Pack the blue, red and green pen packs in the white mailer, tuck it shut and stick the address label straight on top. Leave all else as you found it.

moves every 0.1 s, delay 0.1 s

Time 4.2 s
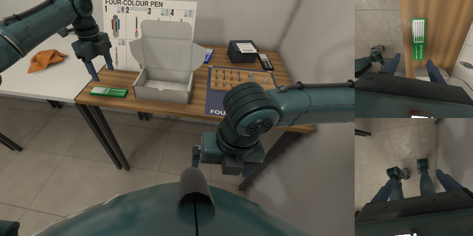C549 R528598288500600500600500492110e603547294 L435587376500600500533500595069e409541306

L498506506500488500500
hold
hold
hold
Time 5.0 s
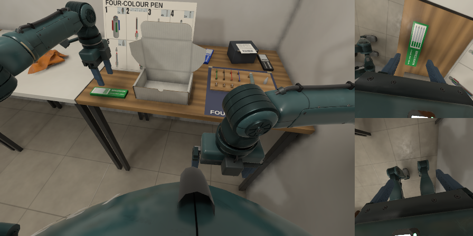C549 R528599288500600499600500492110e603547294 L433595381500600500513500599069e412544308

L495525502
L497523501
L499520501
L501517501
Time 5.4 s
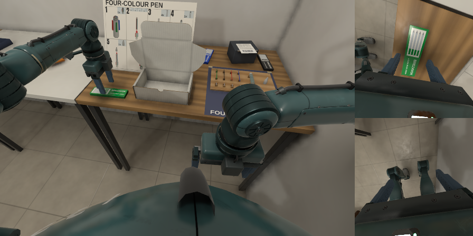C549 R528599288500600500600500492110e603547294 L430606382500600500513500599069e413549308

L501510500
hold
L499500500
L499500500500500500497
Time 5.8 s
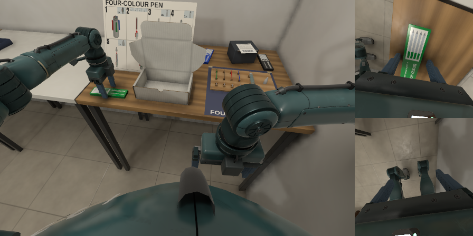C549 R528599288500600500600500492110e603547294 L431611382500600500513500599069e414551308

L500500500
L500500500500500500497
hold
L500500500500500500497
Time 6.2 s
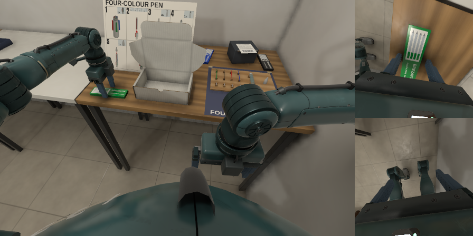C549 R528599288500600499600500492110e603547294 L430611382499600500513500599063e414551308

hold
L500500500500500500497
hold
L500500500500500500497
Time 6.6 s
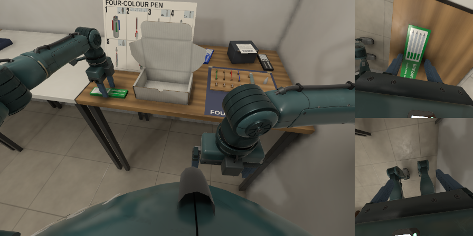C549 R528599288500600499600500492110e603547294 L430611382499600500513500599057e414551308

hold
L500500500500500500497
hold
L500500500500500500497
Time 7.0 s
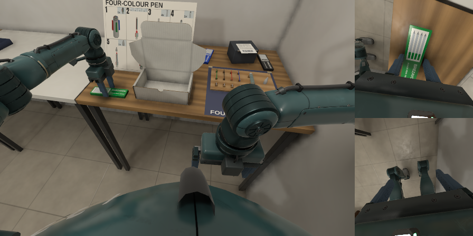C549 R528599288500600499600500492110e603547294 L430611382499600500513500599051e414551308

hold
L500500500500500500497
hold
L500500500500500500497
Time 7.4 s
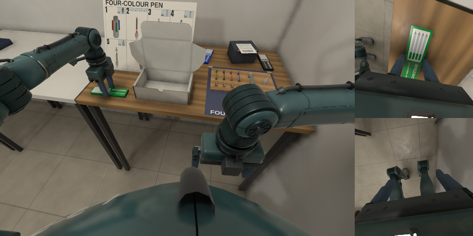C549 R528599288500600499600500492110e603547294 L430611382499600500513500599046e414551308

hold
L500498500
L500489500
L500478500
L501469500
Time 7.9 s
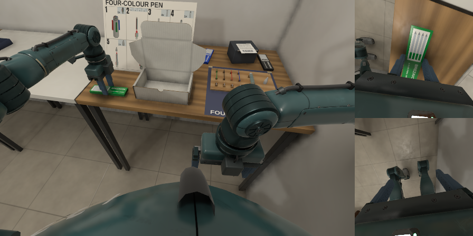C549 R528599288500600499600500492110e603547294 L430607382499600500513500599045e414550308

L501464500
L500469500e499482502
L500478500
L499489500
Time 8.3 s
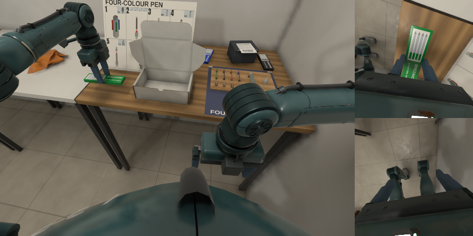C549 R528598288500600499600500492110e603547294 L431593382499600501513499599045e413543308

L500496500
hold
hold
L512493500
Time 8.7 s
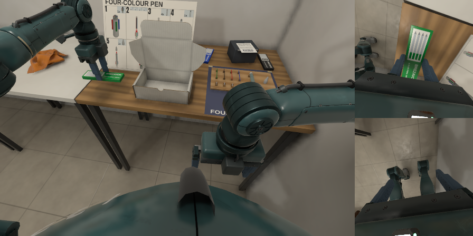C549 R528598288500600500600500492110e603547294 L431591382499600500513500599045e413541308

L526486499
L538479499500501500500
L544477499
L548478499500501499500
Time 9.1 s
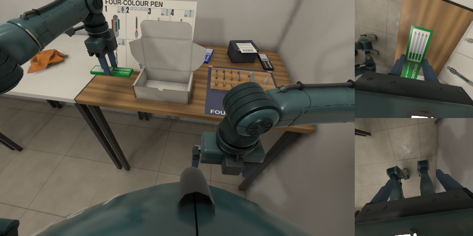C549 R528598288500600499600500492110e603547294 L443584381500600500514500599045e417539310

L549483499
L551493499500501500500
L552501498e533495507
L551510498500501500500
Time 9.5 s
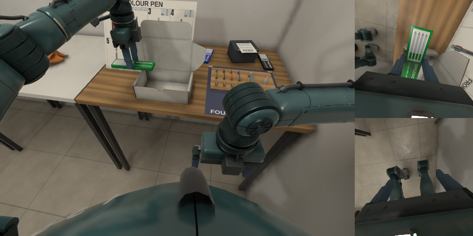C549 R528598288500600499600500492110e603547294 L466579381500600500515500599045e430536314

L548516499500501499500
L543525500
L536530501500501500500
L522536501
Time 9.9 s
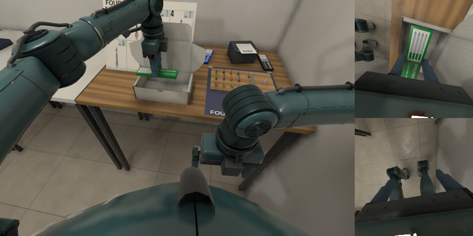C549 R528599288500600499600500492110e603547294 L486588380500600500516500599045e445539316

L510539502
L502537503
L501530503
L500523502
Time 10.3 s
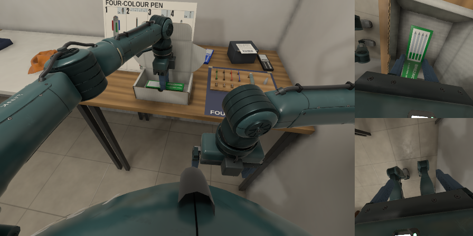C549 R528599288500600499600500492110e603547294 L490604381500600500517500599045e454546315

L500516500
L500508500
hold
hold
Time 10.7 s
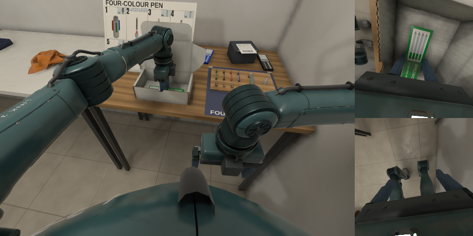C549 R528599288500600500600500492110e603547294 L490610382500600500517500599045e456550314

L500500500500500500512
hold
hold
hold
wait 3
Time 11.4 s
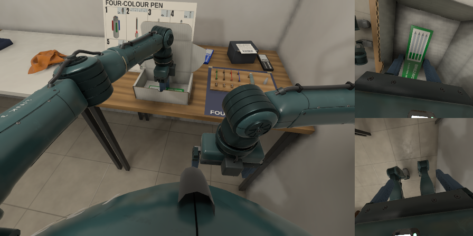C549 R528599288500600499600500492110e603547294 L490610382500600500517500599057e456550314

hold
L500493500
L500481500
L499469500
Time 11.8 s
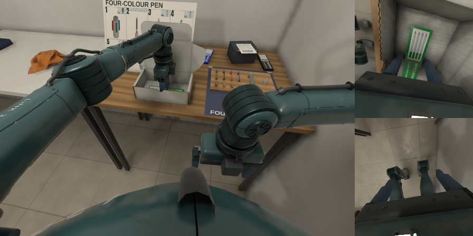C549 R528599288500600499600500492110e603547294 L490608381500600500517500599057e456549314

L499460500
L492461497500500500511e482480503
L479469492
L464480487
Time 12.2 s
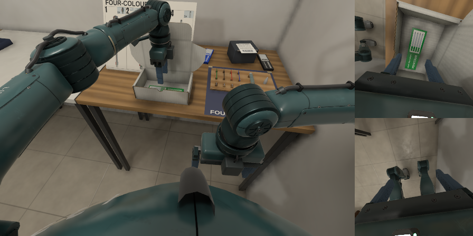C549 R528598288500600499600500492110e603547294 L487591381500600501517499599067e451541316

L457488484
L455493482
L455495482
L455495483e455498486
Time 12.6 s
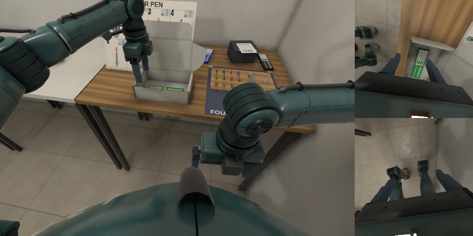C549 R528598288500600499600500492110e603547294 L469586374500600501517499599068e427541313

L454494483
L455494483
L456495483
L462495485499500500500
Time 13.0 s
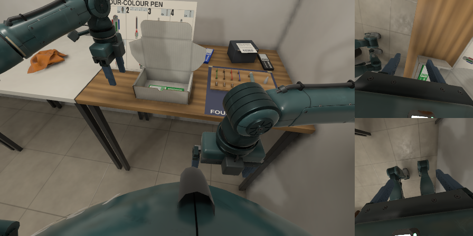C549 R528598288500600499600500492110e603547294 L446583365500600501517499599068e403540303

L470496488
L481497493
L492499497
hold
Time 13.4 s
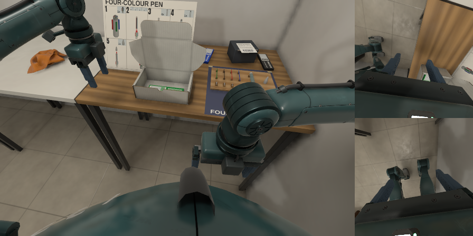C549 R528598288500600499600500492110e603547294 L437581362500600500517500599068e397540299

hold
B501500501
B508502507
B520505519
B533510532
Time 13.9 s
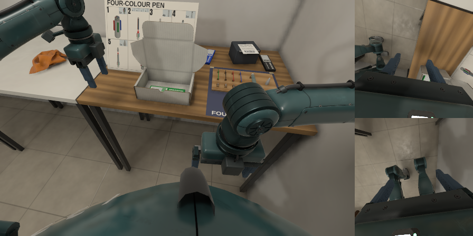C549 R528598288500600500600500492110e603547293 L437581362500600500517500599068e398541299

B545513543
B553516551
B556517554
B555517554
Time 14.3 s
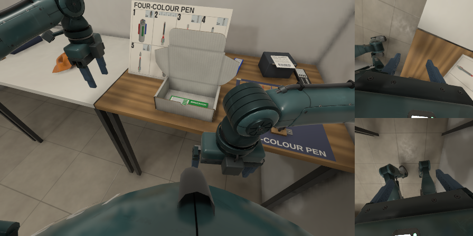C549 R528598288500600500600500492110e605547288 L437581362500600500517500599068e399540298

B551515550
B544513543
B533509532
B519505519
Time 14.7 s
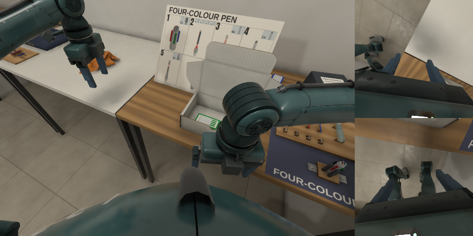C549 R528598288500600499600500492110e603547293 L437582361501600500517500599068e397540298

L501498499
hold
hold
hold
